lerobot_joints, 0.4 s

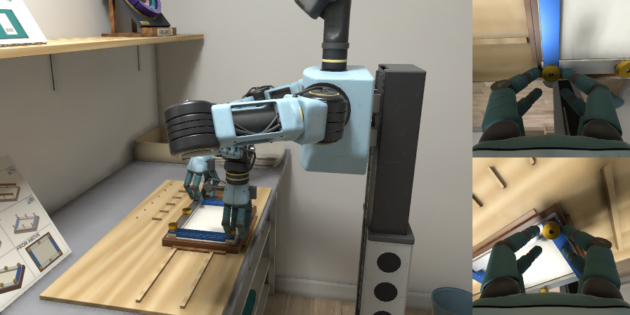R joints 70 37 -87 105 -107 85 7, 435 -111 891, 0 0 -100, -49 -87 0, 32, tips 19 -24 131, 19 24 131, -19 24 131, -19 -23 131. L joints 93 40 -119 138 -109 71 8, 273 110 891, 0 0 -100, -4 -100 0, 30, tips 19 23 131, 19 -23 131, -19 -23 131, -19 24 131. Torso joints 735. Base. Camera 56 1143 1403, 20 -94 -29, -98 -21 0
{"right_j1.pos": 70.2, "right_j2.pos": 37.4, "right_j3.pos": -86.7, "right_j4.pos": 104.5, "right_j5.pos": -107.3, "right_j6.pos": 85.5, "right_j7.pos": 6.8, "right_grip.pos": 28, "right_thumb_x.pos": 18.6, "right_thumb_y.pos": -24.2, "right_thumb_z.pos": 131.3, "right_index_x.pos": 18.6, "right_index_y.pos": 23.6, "right_index_z.pos": 131.2, "right_middle_x.pos": -18.6, "right_middle_y.pos": 23.6, "right_middle_z.pos": 130.8, "right_ring_x.pos": -18.6, "right_ring_y.pos": -23.3, "right_ring_z.pos": 130.9, "left_j1.pos": 93.1, "left_j2.pos": 40.4, "left_j3.pos": -118.7, "left_j4.pos": 138.0, "left_j5.pos": -108.8, "left_j6.pos": 70.6, "left_j7.pos": 7.9, "left_grip.pos": 27, "left_thumb_x.pos": 18.5, "left_thumb_y.pos": 23.2, "left_thumb_z.pos": 130.7, "left_index_x.pos": 18.6, "left_index_y.pos": -23.2, "left_index_z.pos": 130.9, "left_middle_x.pos": -18.6, "left_middle_y.pos": -22.8, "left_middle_z.pos": 130.7, "left_ring_x.pos": -18.6, "left_ring_y.pos": 23.7, "left_ring_z.pos": 130.9, "t1.pos": 734.5, "forward.pos": 0.0, "left.pos": 0.0, "turn_left.pos": 0.0}

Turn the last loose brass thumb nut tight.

{"right_j1.pos": 73.7, "right_j2.pos": 40.6, "right_j3.pos": -90.8, "right_j4.pos": 105.9, "right_j5.pos": -105.2, "right_j6.pos": 82.7, "right_j7.pos": -53.2, "right_grip.pos": 28, "right_thumb_x.pos": 18.6, "right_thumb_y.pos": -24.4, "right_thumb_z.pos": 131.3, "right_index_x.pos": 18.6, "right_index_y.pos": 23.7, "right_index_z.pos": 131.1, "right_middle_x.pos": -18.6, "right_middle_y.pos": 23.9, "right_middle_z.pos": 130.6, "right_ring_x.pos": -18.6, "right_ring_y.pos": -22.7, "right_ring_z.pos": 131.3, "left_j1.pos": 86.2, "left_j2.pos": 38.7, "left_j3.pos": -111.4, "left_j4.pos": 135.2, "left_j5.pos": -109.9, "left_j6.pos": 75.9, "left_j7.pos": 66.3, "left_grip.pos": 27, "left_thumb_x.pos": 18.5, "left_thumb_y.pos": 23.2, "left_thumb_z.pos": 130.7, "left_index_x.pos": 18.6, "left_index_y.pos": -23.3, "left_index_z.pos": 130.8, "left_middle_x.pos": -18.6, "left_middle_y.pos": -23.2, "left_middle_z.pos": 130.7, "left_ring_x.pos": -18.6, "left_ring_y.pos": 23.3, "left_ring_z.pos": 130.9, "t1.pos": 734.3, "forward.pos": 0.0, "left.pos": -0.1, "turn_left.pos": 0.0}
